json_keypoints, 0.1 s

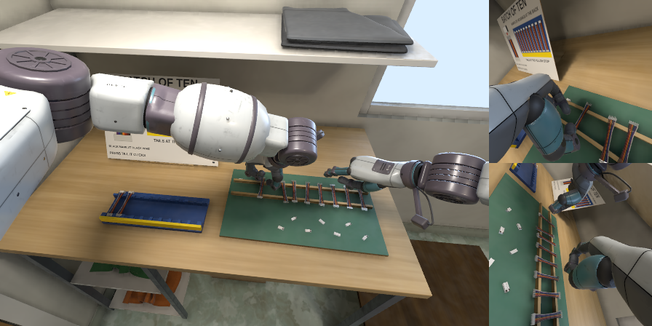R 643 -323 93, 41 -10 -91, 57 80 18, 0, tips 44 96 117, 40 136 149, 7 50 80. L 666 -58 69, -6 -7 -100, -68 -73 9, 9, tips 24 -37 133, 26 -79 135, 9 -54 93. Base. Head 0 46. Camera 203 0 630, 70 0 -72, 0 -100 0
{"right": {"points": [593.7, -311.8, 201.3, 637.5, -331.3, 90.9, 649.0, -315.3, 94.4], "thumb": [44.0, 95.8, 117.1], "index": [39.9, 136.1, 149.4], "middle": [7.3, 49.6, 80.2]}, "left": {"points": [673.6, -50.0, 188.2, 656.4, -69.0, 70.0, 676.3, -47.6, 67.3], "thumb": [24.4, -36.9, 133.0], "index": [26.2, -79.3, 135.4], "middle": [8.7, -54.1, 92.7]}, "base": [0.0, 0.0, 0.000], "head": [-0.001, 0.798]}

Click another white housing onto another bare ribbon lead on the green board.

{"right": {"points": [593.9, -311.8, 201.4, 637.8, -331.5, 91.0, 649.2, -315.5, 94.5], "thumb": [44.0, 96.0, 117.0], "middle": [7.3, 49.6, 80.1]}, "left": {"points": [669.1, -52.7, 193.2, 639.2, -69.8, 77.3, 664.4, -55.2, 72.4], "thumb": [24.5, -37.0, 133.0], "index": [26.4, -78.9, 135.3], "middle": [8.7, -54.6, 92.3]}, "base": [0.0, 0.1, 0.000]}
